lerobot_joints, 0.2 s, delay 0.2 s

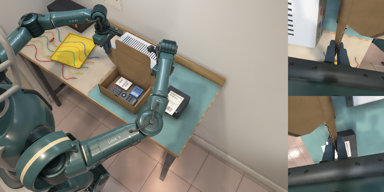R joints 85 24 -70 58 -99 102 -65, 595 -184 171, -3 7 -100, 99 13 -2, 8. L joints 89 25 -80 72 -90 96 -35, 555 118 171, 0 -9 -100, -99 -13 1, 7. Torso joints 380. Base. Camera 95 -535 1002, 39 35 -85, 68 -74 1
{"right_j1.pos": 85.4, "right_j2.pos": 23.8, "right_j3.pos": -70.0, "right_j4.pos": 57.8, "right_j5.pos": -99.0, "right_j6.pos": 101.9, "right_j7.pos": -64.8, "right_grip.pos": 7, "left_j1.pos": 89.3, "left_j2.pos": 24.7, "left_j3.pos": -80.0, "left_j4.pos": 72.3, "left_j5.pos": -90.2, "left_j6.pos": 95.5, "left_j7.pos": -34.9, "left_grip.pos": 7, "t1.pos": 379.6, "forward.pos": 0.0, "left.pos": 0.0, "turn_left.pos": 0.0}

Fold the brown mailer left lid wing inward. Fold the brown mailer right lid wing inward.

{"right_j1.pos": 84.3, "right_j2.pos": 26.4, "right_j3.pos": -69.2, "right_j4.pos": 63.6, "right_j5.pos": -99.0, "right_j6.pos": 101.8, "right_j7.pos": -50.4, "right_grip.pos": 4, "left_j1.pos": 89.0, "left_j2.pos": 26.4, "left_j3.pos": -79.9, "left_j4.pos": 77.0, "left_j5.pos": -90.7, "left_j6.pos": 94.9, "left_j7.pos": -20.1, "left_grip.pos": 4, "t1.pos": 379.6, "forward.pos": 0.0, "left.pos": -0.2, "turn_left.pos": 0.0}
